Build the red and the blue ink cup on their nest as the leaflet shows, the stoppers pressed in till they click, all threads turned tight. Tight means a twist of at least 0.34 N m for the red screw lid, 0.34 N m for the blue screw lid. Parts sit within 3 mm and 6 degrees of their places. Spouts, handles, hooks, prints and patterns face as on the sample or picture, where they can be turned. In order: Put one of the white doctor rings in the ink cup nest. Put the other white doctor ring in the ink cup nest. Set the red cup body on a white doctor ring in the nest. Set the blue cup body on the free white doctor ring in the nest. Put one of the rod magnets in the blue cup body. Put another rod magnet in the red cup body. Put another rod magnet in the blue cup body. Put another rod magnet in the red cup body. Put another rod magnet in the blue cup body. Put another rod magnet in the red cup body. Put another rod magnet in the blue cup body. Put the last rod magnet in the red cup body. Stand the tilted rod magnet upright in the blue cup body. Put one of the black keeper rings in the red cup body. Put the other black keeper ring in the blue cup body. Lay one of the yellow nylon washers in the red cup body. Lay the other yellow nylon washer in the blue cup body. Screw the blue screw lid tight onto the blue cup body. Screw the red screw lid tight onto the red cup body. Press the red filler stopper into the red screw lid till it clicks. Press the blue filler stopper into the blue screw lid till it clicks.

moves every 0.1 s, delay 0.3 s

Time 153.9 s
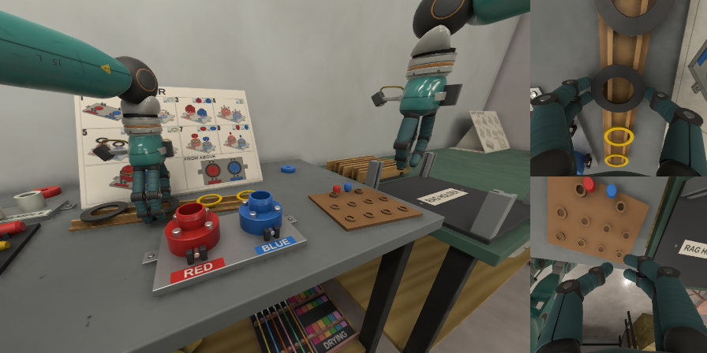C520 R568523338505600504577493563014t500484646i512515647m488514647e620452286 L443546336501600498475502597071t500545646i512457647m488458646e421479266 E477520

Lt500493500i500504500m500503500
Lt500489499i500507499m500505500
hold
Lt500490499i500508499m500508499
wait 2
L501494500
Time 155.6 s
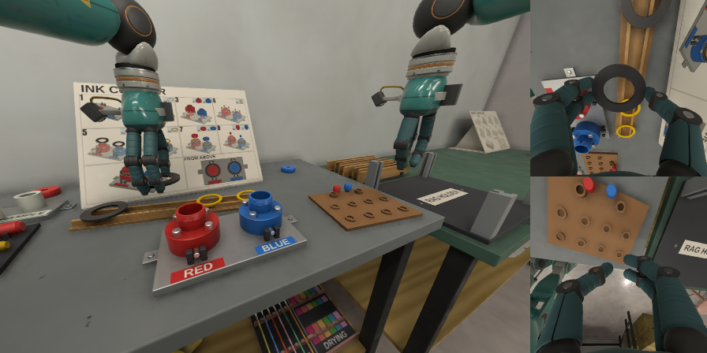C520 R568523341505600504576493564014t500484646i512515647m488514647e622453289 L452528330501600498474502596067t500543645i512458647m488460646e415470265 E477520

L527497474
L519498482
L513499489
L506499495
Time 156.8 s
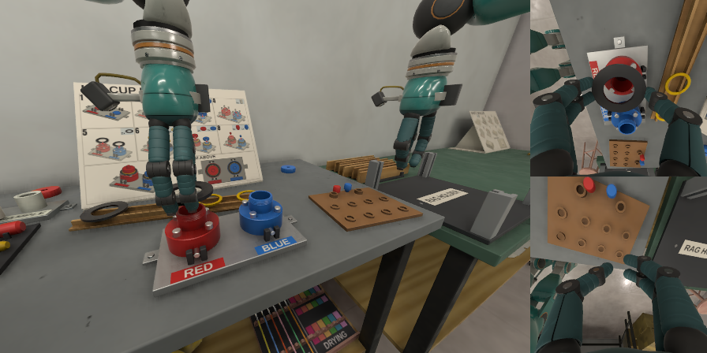C520 R568523341505600504576493564014t500484646i512515647m488514647e622453290 L472525312500600498474502596067t500543645i512458647m488460646e414469264 E477520

L500515502
L500514501
L500511500
L500511500
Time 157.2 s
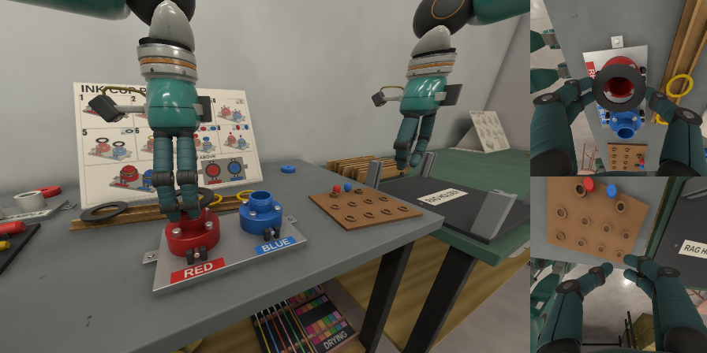C520 R568523338505600504577493563014t500484646i512515647m488514647e620452286 L471529311500600498475502597067t500543645i512458647m488460646e414472263 E477520

L500510500
L500506500
hold
hold
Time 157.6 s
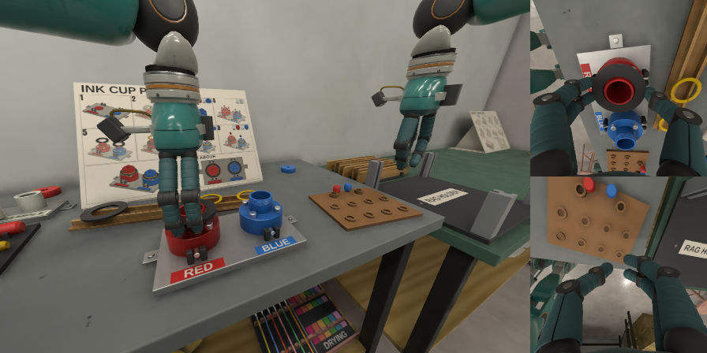C520 R568523341505600504576493564014t500484646i512515647m488514647e622453289 L472536313500600498474502596067t500543645i512458647m488460646e415475264 E477520

L500500500t500493500i500506500m500506500
L500500500500499500500t500498500i500502500m500502500
Lt500501500i500499500m500499500
Lt500502500i500498500m500498500
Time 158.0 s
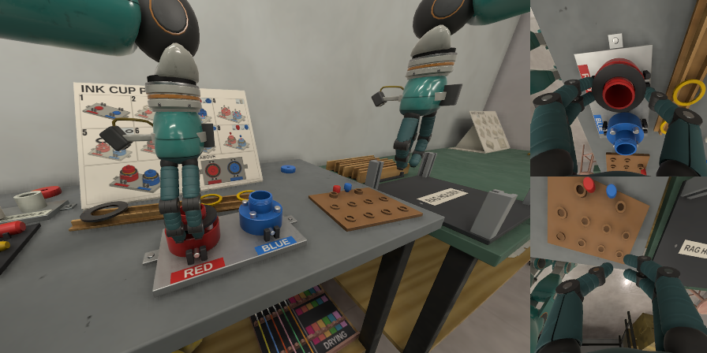C520 R568523341505600504576493564014t500484646i512515647m488514647e622453289 L472537313500600498474502596067t500543645i512458647m488460646e415475264 E477520

Lt500503500i500496500m500496500
L500498500t500504500i500495500m500495500
L500493500500501500500t500506500i500494500m500493500
L499488500t500504500
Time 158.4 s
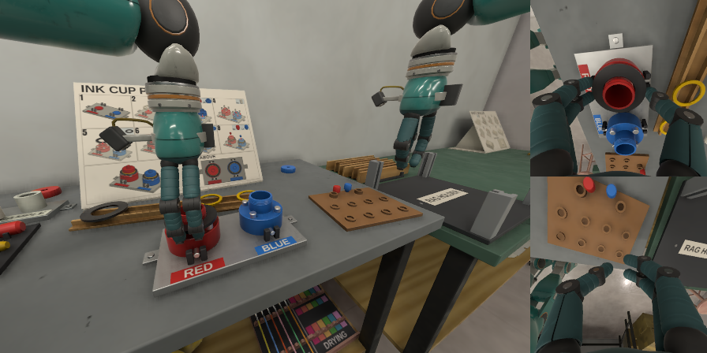C520 R568523338505600504577493563014t500484646i512515647m488514647e620452286 L471536311500600498474502597072t500546646i512456647m488458647e414475263 E477520

L496480501500501500500t500502500
L492474503500503500500
L482476507500506500500
L472483511500508500500
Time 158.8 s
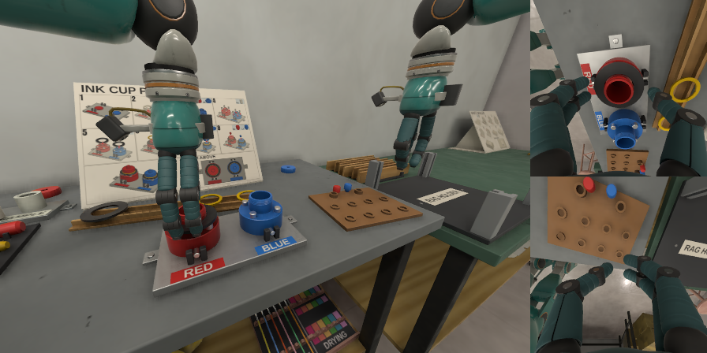C520 R568523338505600504577493563014t500484646i512515647m488514647e620452286 L470530311500600498475502597083t500551646i512451647m488451647e413472263 E477520

L461492515500511500500
L454500518500514500500
L450505519500515500500
L450506519500515500500
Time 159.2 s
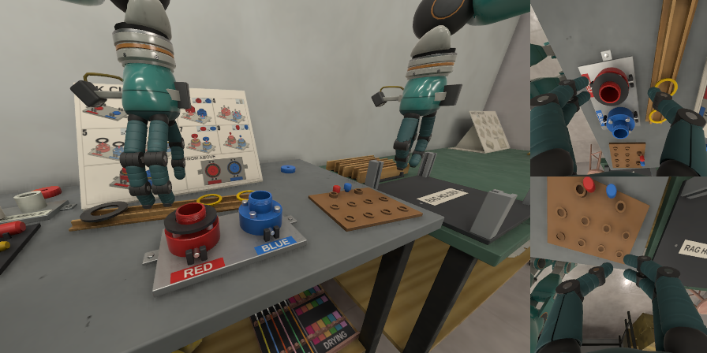C520 R568523338505600504577493563014t500484646i512515647m488514647e620452286 L458523316500600498487502599083t500551646i512451647m488451647e409467261 E477520

L450506519500515500500
L451507519500515500500
L455510517500514500500
L462513515501512500500
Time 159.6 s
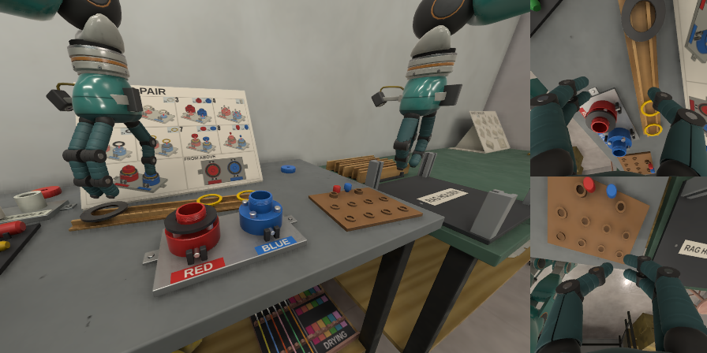C520 R568523338505600504577493563014t500484646i512515647m488514647e620452286 L436525324500600498510502599083t500551646i512451647m488451647e404468258 E477520

L472516511501509501500
L482518507500506501500
L492516504
L498511501
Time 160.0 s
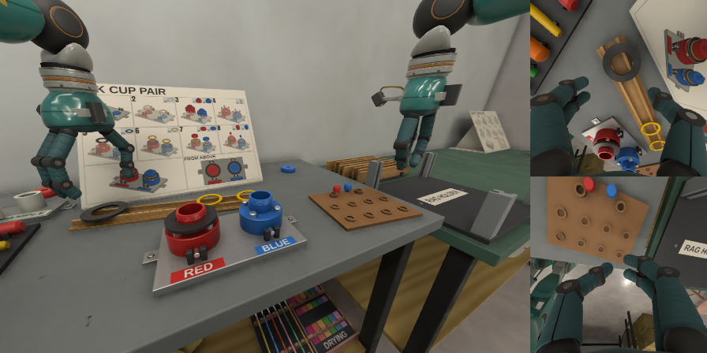C520 R568523341505600504576493564014t500484646i512515647m488514647e622453290 L420531332500600498526502597083t500551646i512451647m488451647e407471260 E477520

L500505500
L500502500
hold
hold
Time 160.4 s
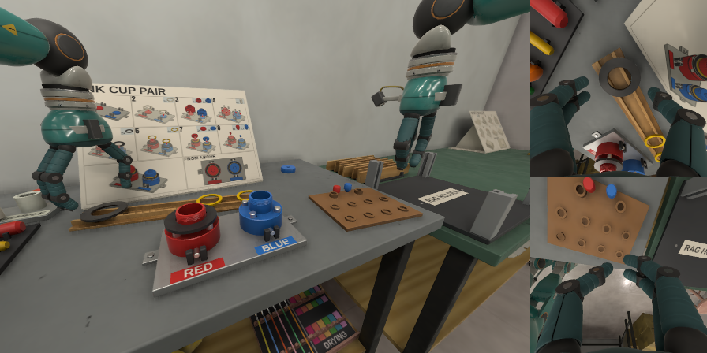C520 R568523341505600504576493564014t500484646i512515647m488514647e622453289 L418536333499600498529503596083t500551646i512451647m488451647e408474260 E477520

L500511501
L499522502
L499524501
L500517501
L500510500
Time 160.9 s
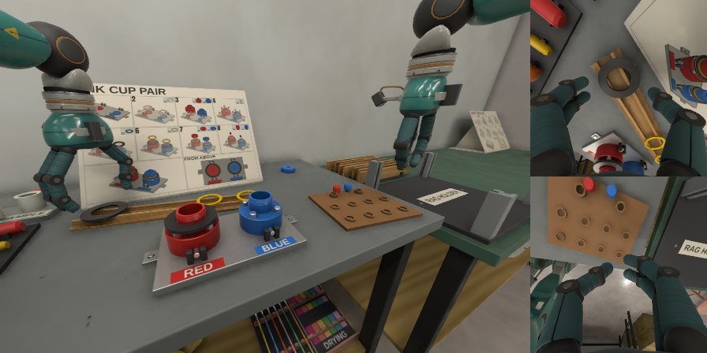C520 R568522338505600504577493563014t500484646i512515647m488514647e620452286 L417537332499600498530502596083t500551646i512451647m488451647e407474259 E477520

hold
L500500500
hold
Lt500494500i500504500m500504500
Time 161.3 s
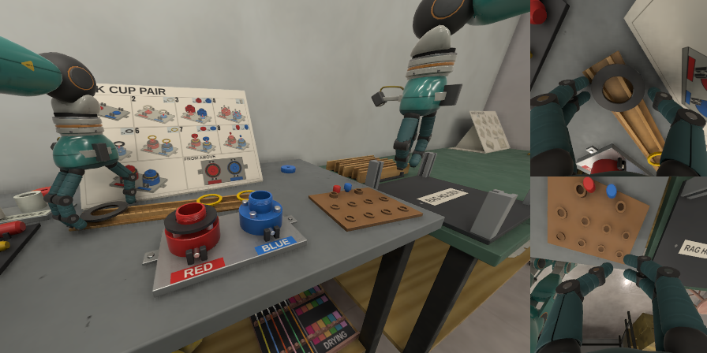C520 R568523341505600504576493564014t500484646i512515647m488514647e622453289 L418546333499600498528503596083t500551646i512451647m488451647e410479261 E477520

Lt500493500i500505500m500505500
Lm500505500
Lt500498500i500505500m500505500
Li500505500m500505500
Lt500499500i500505500m500505500
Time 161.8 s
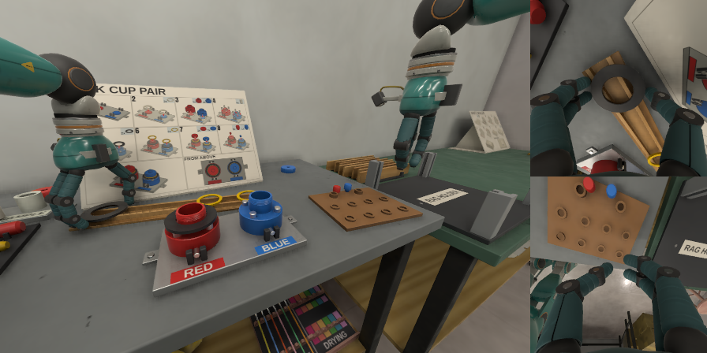C520 R568523338505600504577493563014t500484646i512515647m488514647e620452286 L417546332499600498530502596072t500545646i512455647m488455647e408478260 E477520

Lt500501500i500499500m500505500
Li500501500m500501500
Lt500496500i500503500m500502500
Lt500491500i500506500m500504500
Lt500489499i500507499m500506499
Lt500491499
Lt500491499i500508499m500508499
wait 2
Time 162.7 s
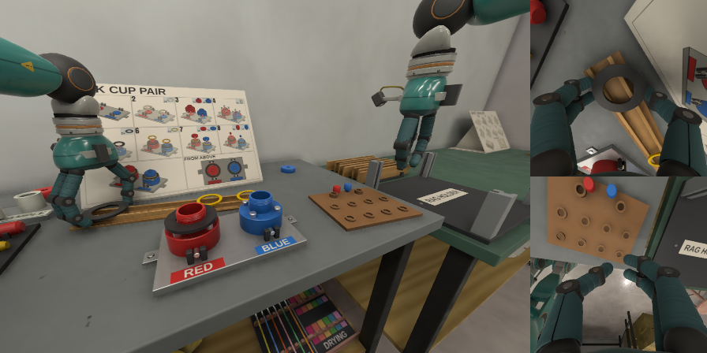C520 R568523338505600504577493563014t500484646i512515647m488514647e620452286 L417546332499600498530502596068t500543646i512458646m488459646e408478260 E477520

R500500500499500502500 L500493500
R500500501497500504500 L500484500
L502471500
L505463499
R500500499500500501500 L515465498
L526473496
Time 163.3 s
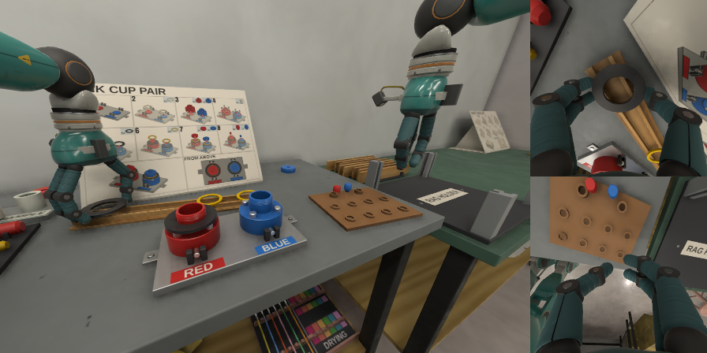C520 R568523341502600502576497564014t500484646i512515647m488514647e622453289 L418542333499600498528502596068t500543646i512458646m488459646e409476260 E477520

L539484495
L549493495
L554498494
L554498494
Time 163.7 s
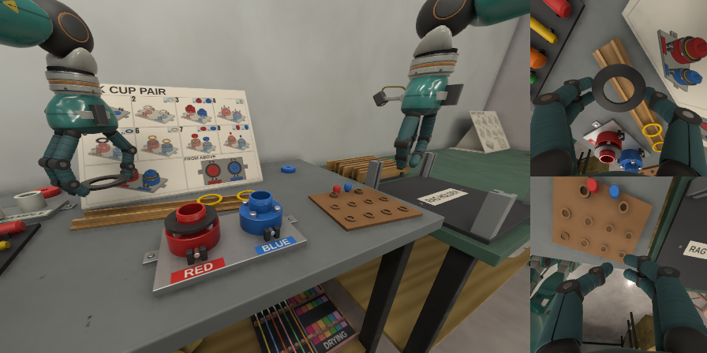C520 R568523341501600502576498565014t500484646i512515647m488514647e622452289 L426528332499600498528502596068t500543646i512458646m488459646e409470261 E477520

L553498494
L554498494
L554498494
L554498494
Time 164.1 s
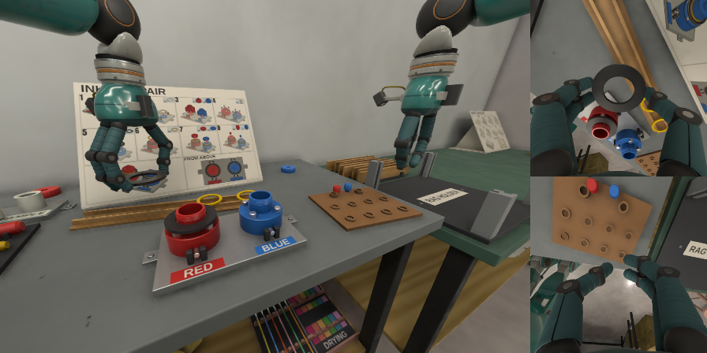C520 R568523341501600502576498565014t500484646i512515647m488514647e622452289 L450527330499600498528502596068t500543646i512458646m488459646e417469265 E477520

L554498494
L553498494
L550498494
L544498495501501499500
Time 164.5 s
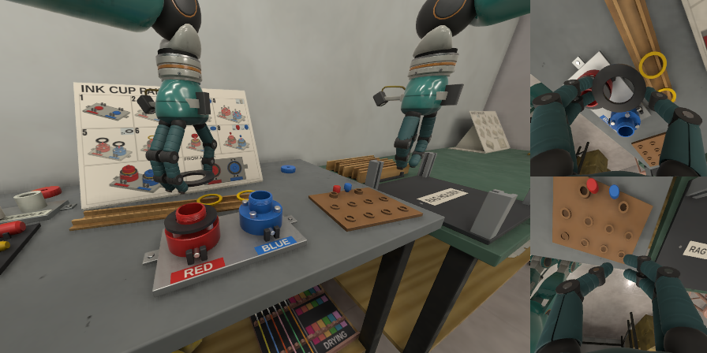C520 R568523341501600502576498565014t500484646i512515647m488514647e622452289 L474526327499600498528502596068t500543646i512458646m488459646e430469270 E477520

L532499497
R500500500 L520499498
L509500499
hold
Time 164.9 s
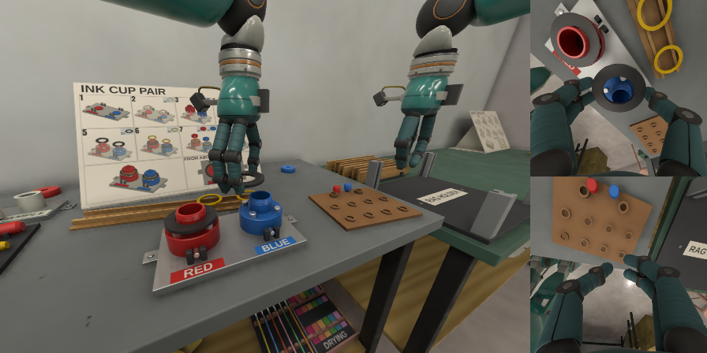C520 R568523338501600502577498564014t500484646i512515647m488514647e621452285 L493525323499600498530502595068t500543646i512458646m488460646e441467271 E477520

L500499500
hold
L500501500
L499512499
L499523498
L500522498
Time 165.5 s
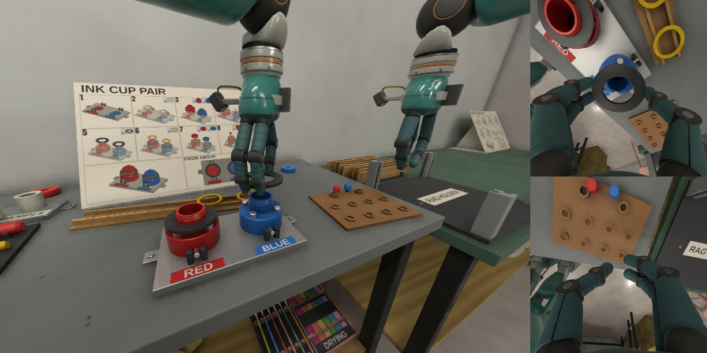C520 R568523341501600502576498565014t500484646i512515647m488514647e622452289 L498525325500600499529501596068t500543646i512458646m488460646e444468273 E477520

L500514500
L500511500
L500511500
L500506500
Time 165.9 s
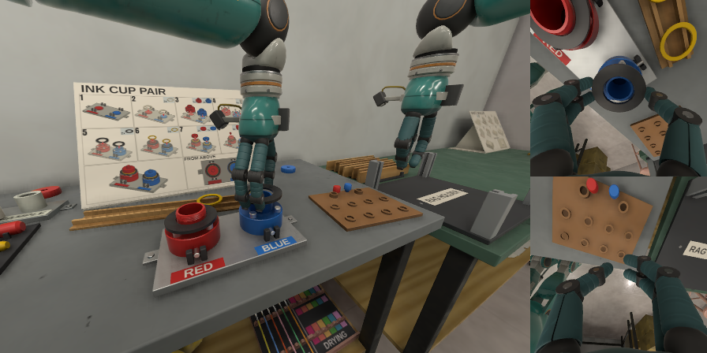C520 R568523341501600502576498565014t500484646i512515647m488514647e622452289 L498533324500600499529501596068t500543646i512458646m488460646e444473273 E477520

hold
hold
Rt500492500i500508500m500509500 L500500500500499501500t500495500i500504500m500504500
R499500500t500484500i500516500m500517500 Lt500499500i500500501m500500501
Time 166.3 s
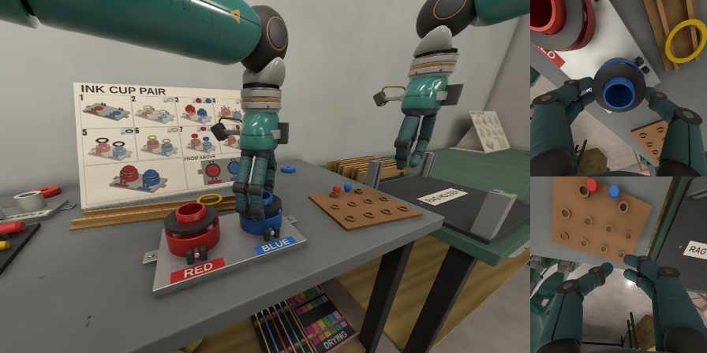C520 R568523338501600502577498564014t500484646i512515647m488514647e621452285 L497536322500600499530501595068t500543646i512458646m488460646e443474271 E477520

R492501500500498500500t500477500i500524500m500524500 L500500500500499500500t500502500i500498500m500498500
R482501501500495499500t500481500i500520500m500520500 Lt500503500i500497500m500497500
R468501502500491499500 L500500500t500504500i500496500m500496500
R456502502500488500500 L500498500500501500500t500505500i500495500m500494500
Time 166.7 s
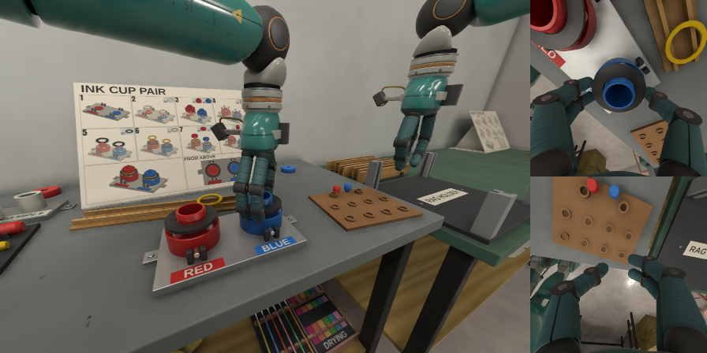C520 R566523338501600502576498564042t500470646i512528647m488528647e620452286 L497536322499600498529502596070t500545646i512457647m488458647e443473271 E477520

R449503502500486500500 L500494499t500503500
R446502502500485500500e466511531 L498490498500501500500
R446502502500485500500e463509529 L491487495
R446502502500486500500 L483485491
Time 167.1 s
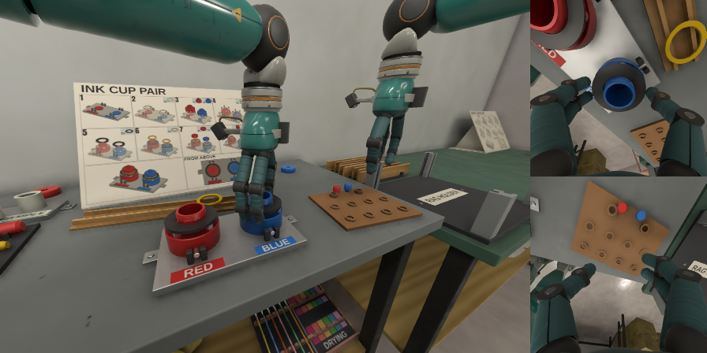C520 R549524339501600502565498576065t500458646i512541647m488541647e611458297 L497535322499600498530502595080t500549646i512452647m488453647e443473271 E477520

R446503502500485500500 L474485485
R446503502500485500500 L466488479
R445502503500485500500 L459492475
R445502503501485500500 L455495472499500500500
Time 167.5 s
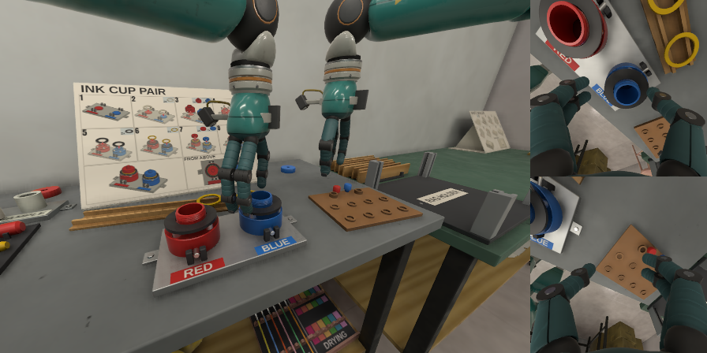C520 R525525339501600502546498589065t500458646i512541647m488541647e594462309 L490529318499600499530501595081t500549646i512451647m488452647e433470270 E477520

R446503502501485500500 L453497471
R446502502501485500500 L453497471
R446502502500485500500 L454498471
R446502503500486500500 L454498472
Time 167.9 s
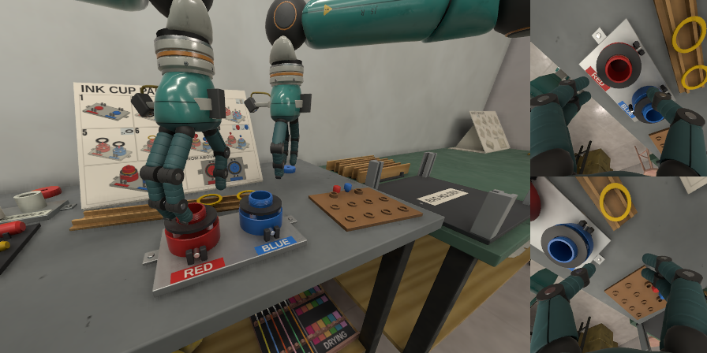C520 R501527343501600502523498597065t500458646i512541647m488541647e573467320 L472527308499600499529501596081t500549646i512451647m488452647e413469263 E477520

R447503503501486500500 L453497472
R451505502501486500500 L454497472
R462512501501489501500 L454497472
R475518501501494501500 L455497472
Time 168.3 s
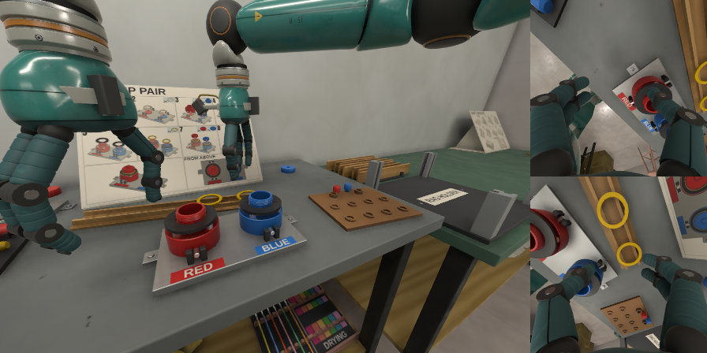C520 R477527341501600502502498600065t500458646i512541647m488541647e548468317 L450525294499600499530501595081t500549646i512451647m488452647e392468248 E477520

R489518502500497500500 L455497472
R497514501 L456497473
R500508500 L461498476
L468498480
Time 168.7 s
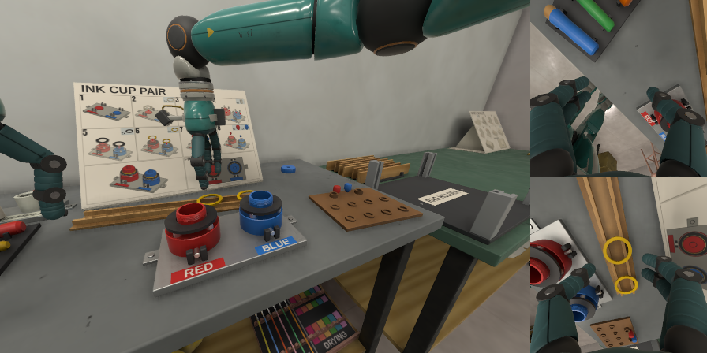C520 R466535343500600502489498599065t500458646i512541647m488541647e537472317 L431524283499600499529502596081t500549646i512451647m488452647e380466229 E477520

L478498487
L486499492
L493500496
hold
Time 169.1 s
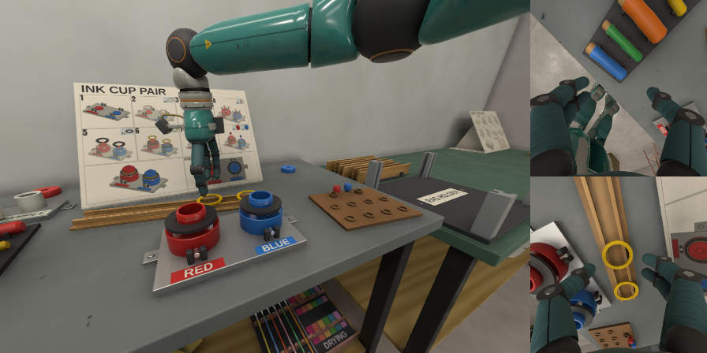C520 R465536341500600502491498600065t500458646i512541647m488541647e535473314 L415522273499600499530502595081t500549646i512451647m488452647e372463213 E477520

R500500500
hold
R500501500
R500506499
R500512498
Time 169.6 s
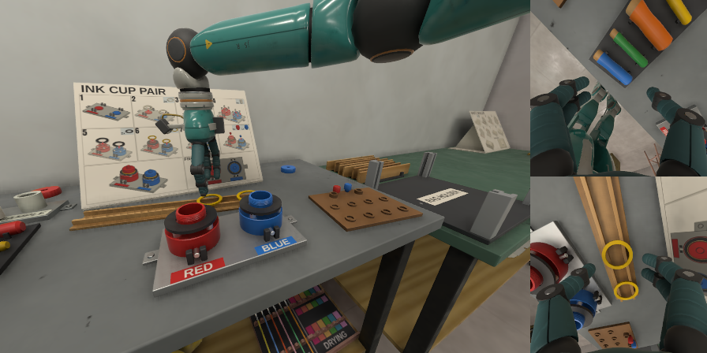C520 R465536341500600502491498600065t500458646i512541647m488541647e536473314 L413522272499600498530502595081t500549646i512451647m488452647e371462211 E477520

R499515498
R499516499
R500517500
R500517500
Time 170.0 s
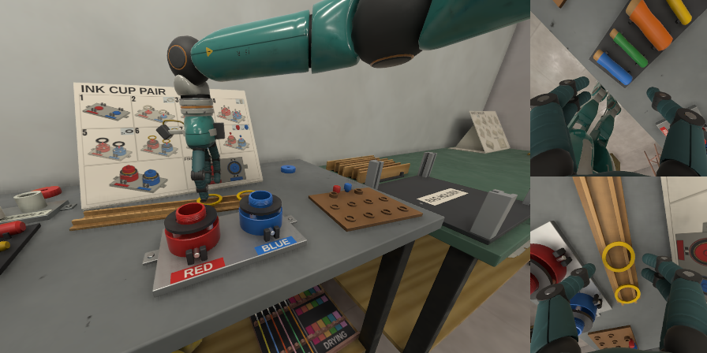C520 R465539341500600502491498600065t500458646i512541647m488541647e536474314 L413522272499600498530502595081t500549646i512451647m488452647e371462211 E477520

R500510500
hold
hold
Rt500504500i500496500m500496500
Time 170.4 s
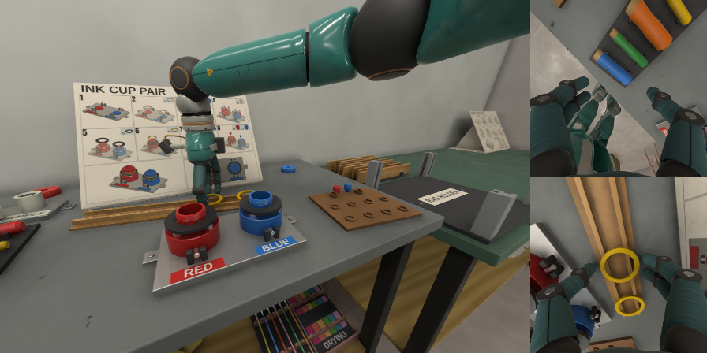C520 R465547340500600502491498600065t500458646i512541647m488541647e535478314 L413522272499600498530502595081t500549646i512451647m488452647e371462211 E477520

Rt500505500i500495500m500495500
Rm500495500
Rt500505500i500495500m500495500
Rt500505500i500495500m500495500
Rt500505500i500494500m500495500
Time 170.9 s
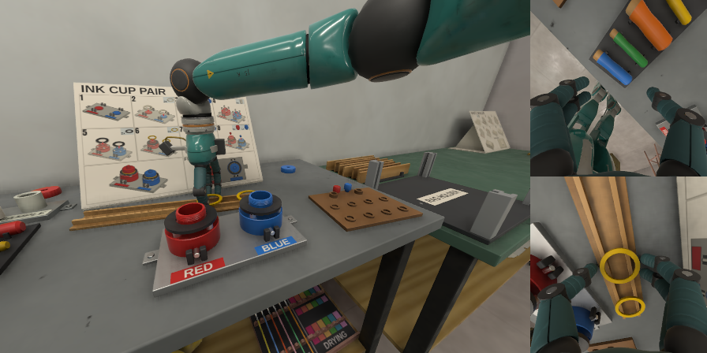C520 R465547341500600502491498600058t500462646i512537647m488537647e535478314 L413522272499600498530502595081t500549646i512451647m488452647e371462211 E477520

Rt500501500i500498500m500495500
Rt500502499i500498499m500499499
Rt500506499i500496499m500497500
Rt500510498i500494499m500495499
Ri500494499
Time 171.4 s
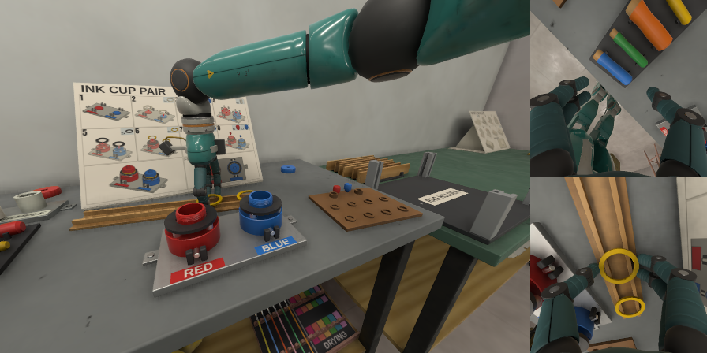C520 R465547341500600502491498600051t500465646i512534647m488533647e535478314 L413522272499600498530502595081t500549646i512451647m488452647e371462211 E477520

Ri500493499m500494499
hold
hold
R500493500
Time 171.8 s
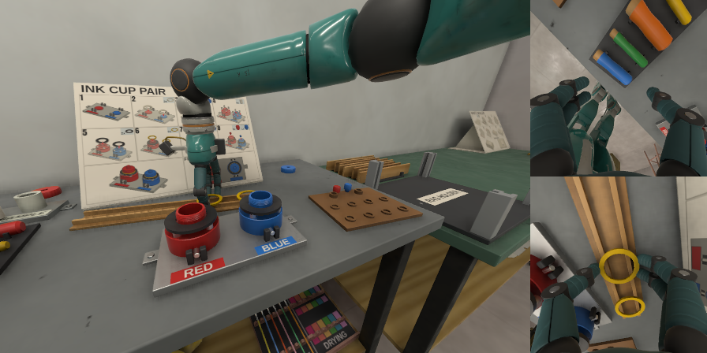C520 R465547341500600502491498600050t500466645i512533647m488533647e535478314 L413522272499600498530502595081t500549646i512451647m488452647e371462211 E477520

R500484500
R500472498
R500464494
R501465484
R502473472
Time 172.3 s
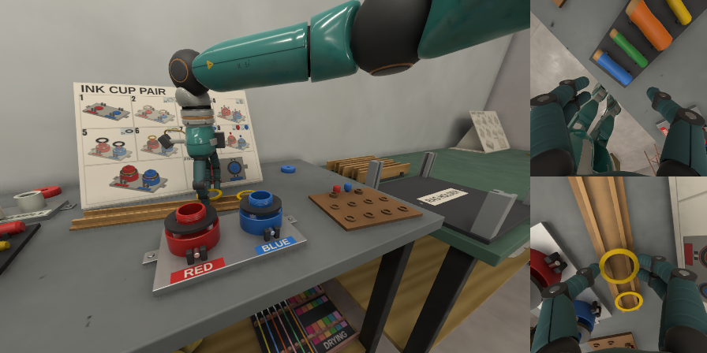C520 R465541342500600502489498599050t500466645i512533647m488533647e537475317 L415523273499600498529502596081t500549646i512451647m488452647e374463212 E477520

R503484459500500500500
R504492452
R505496450
R504498455e505495501
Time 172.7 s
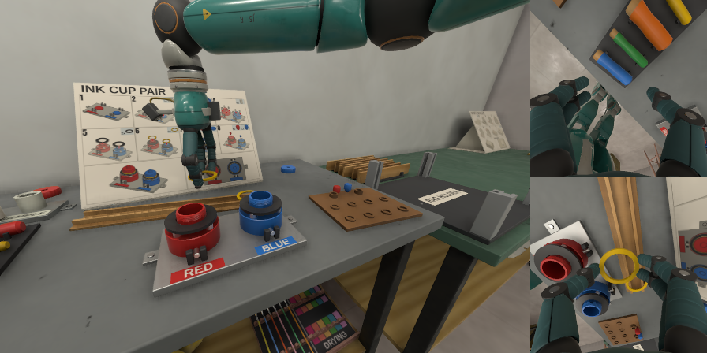C520 R466527329500600503491497600049t500466645i512533647m488533647e540468316 L413522272499600498530502595081t500549646i512451647m488452647e371462211 E477520

R503499467
R502499479
R501500490
R500500497
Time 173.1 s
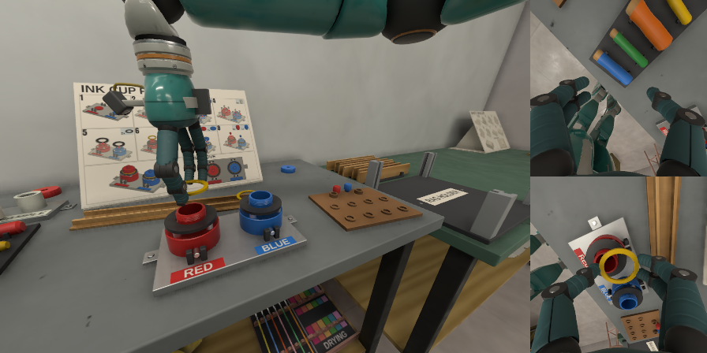C520 R467526310500600503491497600049t500466645i512533647m488533647e543467316 L413522272499600498530502595081t500549646i512451647m488452647e371462211 E477520

hold
hold
R500504501
R501509501
R502513501
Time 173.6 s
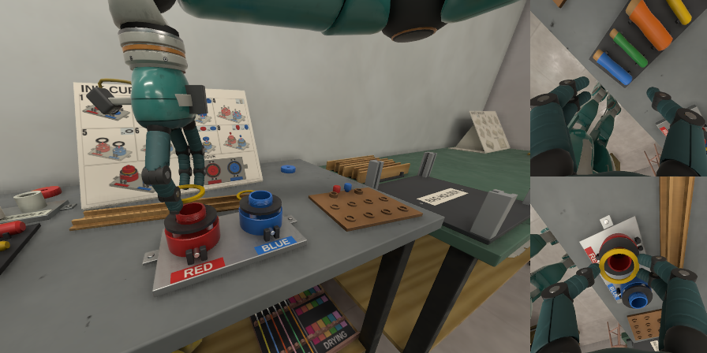C520 R468526308500600502491498600049t500466645i512533647m488533647e543467316 L413522272499600498530502595081t500549646i512451647m488452647e371462211 E477520

R501513501
R500512500
R500510500
R500506500
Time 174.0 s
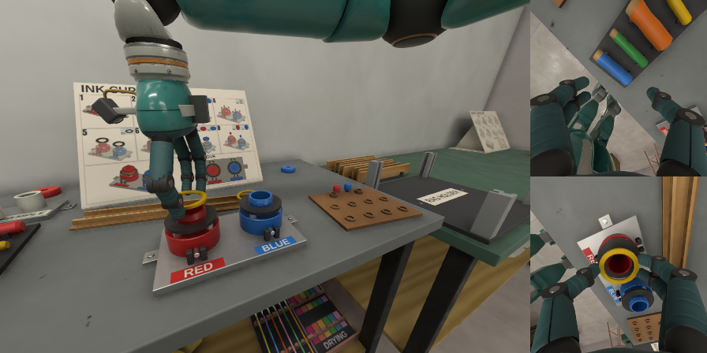C520 R468530308500600502491498600049t500466645i512533647m488533647e543469316 L413522272499600498530502595081t500549646i512451647m488452647e371462211 E477520

hold
hold
R500500500500499500500t500506499i500495499m500495499
Rt500502500i500498500m500498500
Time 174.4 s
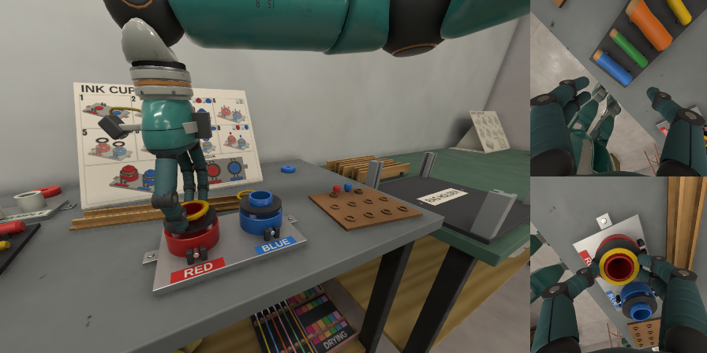C520 R468533308500600502491498600049t500466645i512533647m488533647e543471316 L414522272499600498530502595081t500549646i512451647m488452647e371462211 E477520

Rt500499500i500501500m500501500
Rt500498500i500502500m500502500
Rt500497500i500503500m500504500
R500499500t500496500i500504500m500504500
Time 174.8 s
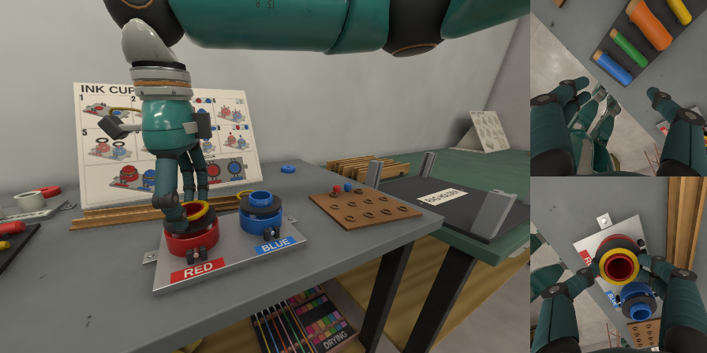C520 R468533308500600502490498599050t500466646i512534647m488533647e543471316 L413522272499600498530502595081t500549646i512451647m488452647e371462211 E477520

R500495500t500492500i500506500m500506500
R500490501500501500500t500494500
R502485505t500497500
R505483511500501500500
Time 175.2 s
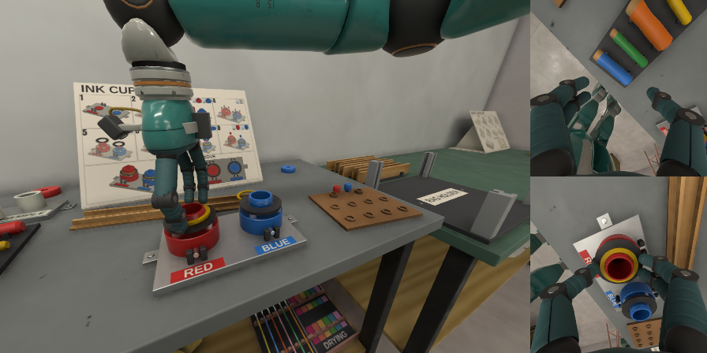C520 R468533308500600502490498599057t500462646i512537647m488537647e543470316 L413522272499600498530502595081t500549646i512451647m488452647e371462211 E477520

R510483519500501500500
R514487528500502500500
R518495537500502500500
R522502544500502500500
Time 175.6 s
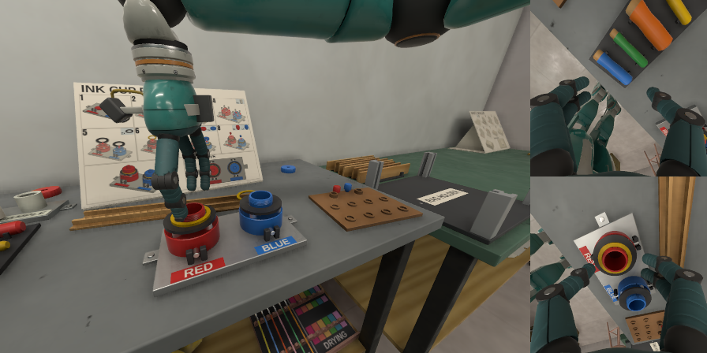C520 R470526311500600502491498600066t500458646i512541647m488540647e546466317 L413522272499600498530502595081t500549646i512451647m488452647e371462211 E477520

R523506547500502500500
R522508546500502500500
R520512540500502500500
R517515533
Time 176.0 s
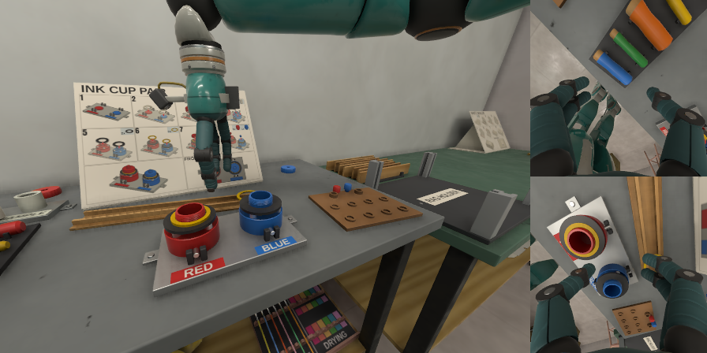C520 R478525328500600502494498600066t500458646i512541647m488540647e554466318 L413522272499600498530502595081t500549646i512451647m488452647e371462211 E477520

R512517523501501500500
R507517515
R503514507
R500510502
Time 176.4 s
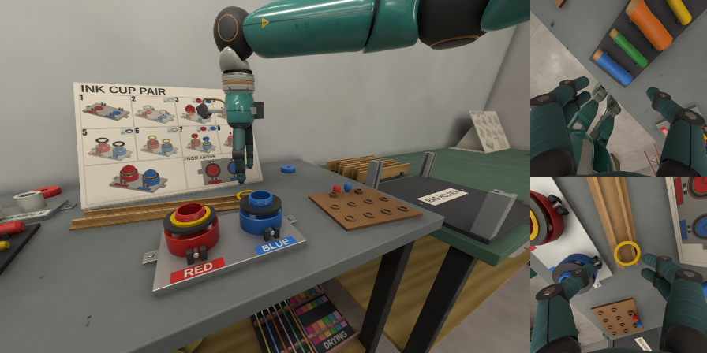C520 R486530343500600502496498600066t500458646i512541647m488540647e557469318 L413522272499600498530502595081t500549646i512451647m488452647e371462211 E477520

R499505500
hold
hold
hold
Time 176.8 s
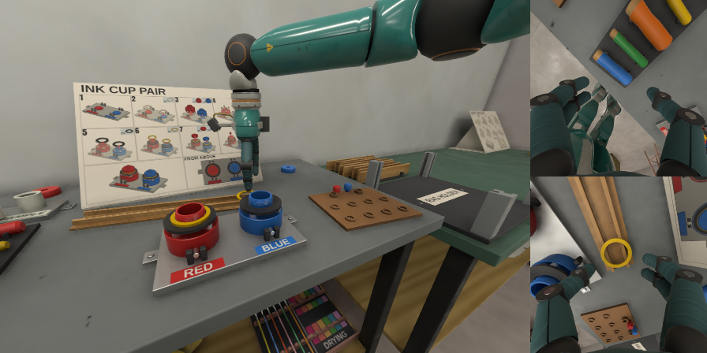C520 R487536348500600502497498600066t500458646i512541647m488540647e557472318 L413522272499600498530502595081t500549646i512451647m488452647e371462211 E477520

R499505499
R498511498
R498515498
R498515498
R499517499
